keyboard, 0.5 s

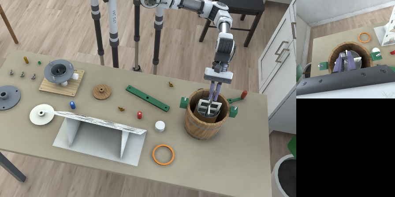R 327 1009 667, -13 73 -68, -98 0 19, 11. Base. Camera 1278, 4 84 54, 100 -4 0

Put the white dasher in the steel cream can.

> f53 s1 x11
